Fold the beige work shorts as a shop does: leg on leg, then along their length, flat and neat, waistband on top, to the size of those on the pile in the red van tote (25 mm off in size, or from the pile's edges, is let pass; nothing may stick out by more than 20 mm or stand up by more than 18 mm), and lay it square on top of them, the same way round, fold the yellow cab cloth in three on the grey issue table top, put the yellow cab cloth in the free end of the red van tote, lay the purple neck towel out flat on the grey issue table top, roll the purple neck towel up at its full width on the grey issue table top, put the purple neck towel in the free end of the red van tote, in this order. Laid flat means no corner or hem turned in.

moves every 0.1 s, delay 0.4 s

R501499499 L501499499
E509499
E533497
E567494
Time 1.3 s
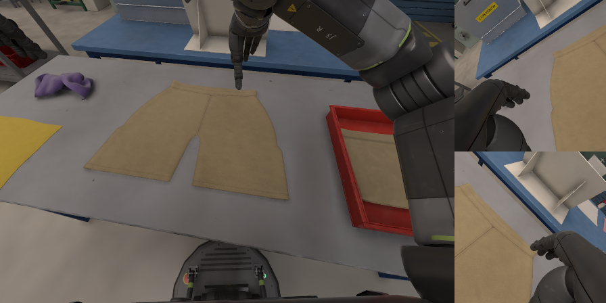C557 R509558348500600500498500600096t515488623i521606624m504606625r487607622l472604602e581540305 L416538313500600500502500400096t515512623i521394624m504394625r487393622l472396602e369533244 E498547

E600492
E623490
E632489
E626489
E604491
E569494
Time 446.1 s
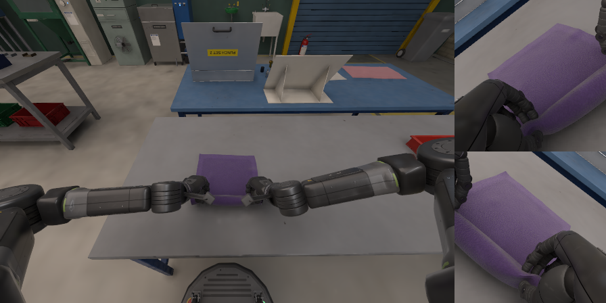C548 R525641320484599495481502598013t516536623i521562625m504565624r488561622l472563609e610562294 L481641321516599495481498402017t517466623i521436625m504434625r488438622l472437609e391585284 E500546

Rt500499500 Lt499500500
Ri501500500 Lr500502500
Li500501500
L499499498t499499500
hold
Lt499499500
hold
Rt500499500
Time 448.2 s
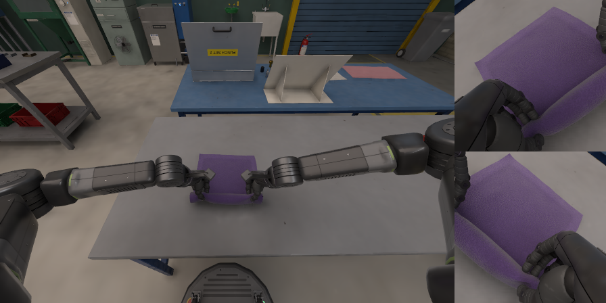C548 R525640322484594469481528594018t515530624i521563625m504565625r488559622l472561609e606552298 L480640324515594469481472406021t515471624i521436625m504434625r488440622l472438609e394579290 E500546

R500501509486500500500 L500500509487500500500
R500502509486500500500 L500501510486500500500
R500502510486500500500 L500502510486500500500
R500503510487500500500 L500503510487500500500
R500503509488500500500 L499503509488500500500t500499500
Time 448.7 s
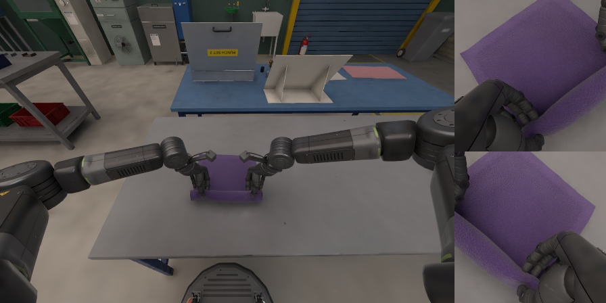C548 R525640326484584448481549585018t515530624i521563625m504565625r488559622l472561609e601551301 L480640327516584448481451415021t515471624i521436625m504434625r488440622l472438609e399578294 E500546

R500502507491500500500 L499502507491500501500
R500501504494500500500e490503505 L500501504494500500500
R500500501497500500500e494500503 Ll500501500
R500499499e498500501 L500500500499500500500
hold
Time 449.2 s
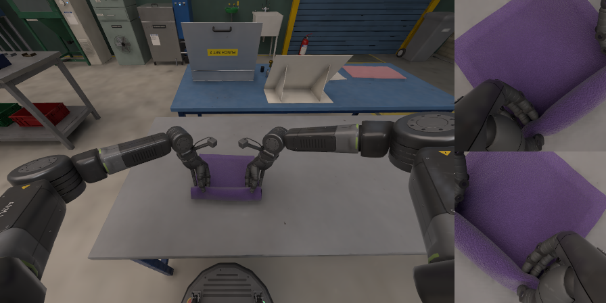C548 R525641330484571431481567572018t515530624i521563625m504565625r488559622l472561609e595557304 L480641331515571431481433428021t515471625i521436625m504434625r488440622l472438609e406580299 E500546

L500499499
L500499499
R500501502498500500500 L500500501498500500500
R500502504496500500500 L500502504496500500500
R500504507492500500500 L500504506492500500500
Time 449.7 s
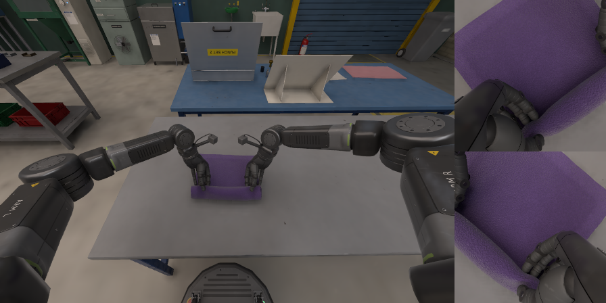C548 R525641331484568428481569569018t515530624i521563625m504565625r488559622l472561609e594557305 L480642332515568428481431431021t515471625i521436625m504434625r488440622l472439609e408580300 E500546

R500505508490500500500 L500505508490500500500
R500505509491500500500 L500504508491500500500
R500503507495500500500 L500503507495500500500
R500501505502500500500 L500500505502500500500
R500499503509500500500 L500499503509500500500
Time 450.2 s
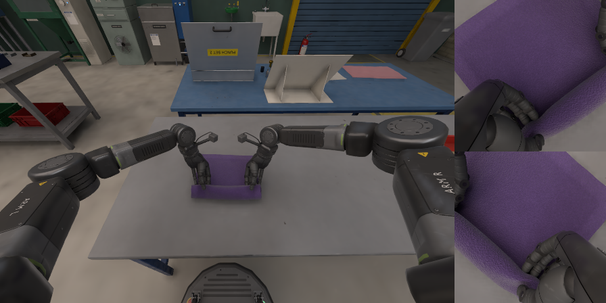C548 R525643333484561422481575563018t515530624i521563625m504565625r488559622l472561609e590561306 L480643334515561422481424437021t515471625i521436625m504434625r488440622l472439609e412581302 E500546

R500498503514500500500i500501500r500501500l500501500 L500498502514500500500i499500500r500499500l500498500
R500498502515500500500t500498501i500502501m500501500r500505500l500505500 L500498502515500500500t500501500i500498500m500499500r500495500l500495500e485493495
R500498502515500500500t500497501i500503501m500502500r500508500l501507500 L500498502515500500500t500502500r500493500l501493500
R500498503515500500500t500496500i500504500m500503500r500507500l501507500e507485498 L500498502515500500500i500498500l501494500
R500499502514500500500r500505500l500505500 L500499501514500500500t500502500i500498500m500499500r500496500l500495500
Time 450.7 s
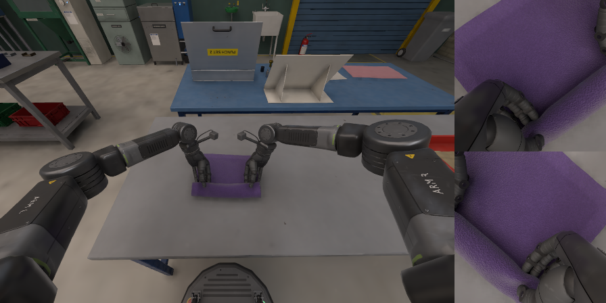C548 R525644336484565425481572567018t515530624i521563625m504564625r488559622l472561609e590562306 L480644337515565425481428434021t515471625i521436625m504434625r488440622l472438609e413581301 E500546

R499498502514500500500t500499500i500501500m500501500r500502500l500502500 L501499502514500500500
R499498501515501500500t500498500i500502500m500502500r500502500l500503500 L500499502514500500500t500502500i500498500m500498500r500497500l500497500
R500498501514501500500t500497500i500503500m500503500r500503500 L501499501514500500500l500499500
R500498501512500500500m500502500r500502500 L500499500512500500500t500502500i500498500m500498500l500498500
R499499500509500500500l500501500 L501499500509500500500l500499500
